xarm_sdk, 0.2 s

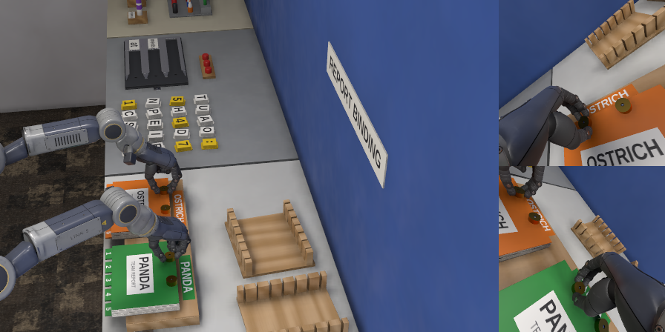R 508 -104 930, 0 1 -100, 88 47 0, 17, tips 15 31 123, 24 63 125, 6 64 125, -10 41 58, -21 41 53. L 507 156 930, 0 1 -100, -99 -14 0, 17, tips 16 -31 124, 24 -62 125, 6 -64 125, -10 -40 58, -21 -40 53. Base. Camera 520 -1451 2135, 11 81 -58, 99 -14 0
right.set_servo_cartesian([508.5, -104.2, 930.5, 180.0, -0.4, 118.1])
right.set_gripper_position(150)
right.move_thumb(14.8, 31.3, 123.3)
right.move_index(24.0, 62.9, 125.4)
right.move_middle(5.7, 63.6, 125.0)
right.move_ring(-9.6, 41.0, 57.9)
right.move_little(-21.5, 40.7, 52.6)
left.set_servo_cartesian([507.5, 156.2, 929.9, 179.9, 0.3, -81.7])
left.set_gripper_position(148)
left.move_thumb(16.3, -31.1, 124.2)
left.move_index(24.1, -62.1, 125.3)
left.move_middle(6.0, -63.5, 124.9)
left.move_ring(-9.7, -40.3, 58.1)
left.move_little(-21.3, -40.0, 53.0)
base.move(0.0, 0.0, 0.0)

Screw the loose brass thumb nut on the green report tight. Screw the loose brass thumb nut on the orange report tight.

right.set_servo_cartesian([508.9, -103.8, 931.0, 179.9, 0.2, 95.2])
right.set_gripper_position(21)
right.move_thumb(16.8, 43.4, 119.9)
right.move_index(22.3, 55.0, 122.8)
right.move_middle(5.7, 57.0, 122.4)
right.move_ring(-9.6, 41.9, 56.2)
right.move_little(-21.4, 41.4, 51.2)
left.set_servo_cartesian([507.6, 157.7, 930.5, 179.9, -0.3, -104.7])
left.set_gripper_position(13)
left.move_thumb(15.4, -48.0, 118.7)
left.move_index(22.6, -54.5, 123.0)
left.move_middle(6.0, -56.5, 121.9)
left.move_ring(-9.9, -40.5, 57.8)
left.move_little(-21.0, -40.4, 52.3)
base.move(0.0, -0.1, 0.0)
